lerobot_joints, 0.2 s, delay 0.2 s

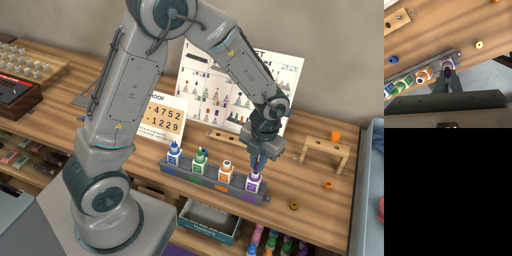R joints 31 22 -13 122 8 37 -31, 369 -275 135, 0 0 -100, -31 -95 0, 13. Torso joints 527. Base. Camera -251 -364 832, 66 31 -68, 42 -91 0
{"j1.pos": 31.0, "j2.pos": 21.9, "j3.pos": -12.6, "j4.pos": 122.1, "j5.pos": 8.1, "j6.pos": 36.6, "j7.pos": -30.9, "grip.pos": 11, "t1.pos": 527.3, "forward.pos": 0.0, "left.pos": 0.0, "turn_left.pos": 0.0}

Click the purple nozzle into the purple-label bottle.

{"j1.pos": 31.1, "j2.pos": 23.2, "j3.pos": -12.2, "j4.pos": 122.5, "j5.pos": 8.6, "j6.pos": 34.8, "j7.pos": -31.1, "grip.pos": 8, "t1.pos": 527.3, "forward.pos": 0.0, "left.pos": 0.0, "turn_left.pos": 0.0}
